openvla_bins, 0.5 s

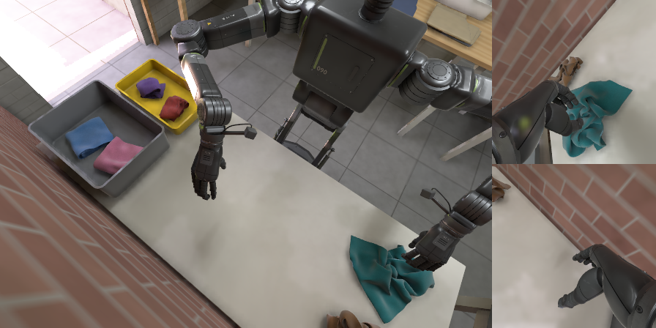R -87 52 719, 6 46 89, -31 85 -42, 88, tips 15 -6 124, 21 95 127, 4 99 125, -12 100 121, -28 98 106. L 515 274 747, -1 52 86, 66 -64 40, 29, tips 15 -25 124, 21 -69 126, 4 -68 125, -12 -69 121, -27 -71 109. Base. Camera 892, 7 -42 -90

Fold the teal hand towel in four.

128 128 128 128 128 128 235 128 128 128 128 128 128 128 128 128 128 128 128 128 128 128 141 130 137 120 157 169 101 129 131 128 128 124 128 128 125 128 128 124 128 128 124 128 128 128 128
